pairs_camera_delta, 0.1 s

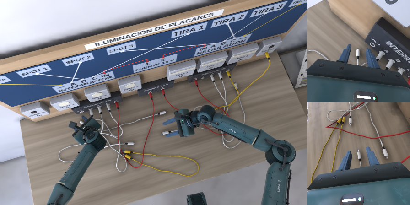R 61 118 1221, -70 33 63, -22 -94 25, 44. L -328 89 1226, -52 -28 80, 69 -70 20, 44. Base. Camera 1269, 0 -27 -96

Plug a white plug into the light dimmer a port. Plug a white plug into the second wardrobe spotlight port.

R: position x=+1 y=+2 z=+6 rotation rx=+0.0 ry=+0.0 rz=+0.0 grip=-18 | L: position x=+0 y=+0 z=+6 rotation rx=-1.3 ry=+1.2 rz=-0.3 grip=-18 | base forward=+0 left=+0 turn_left=+0.0
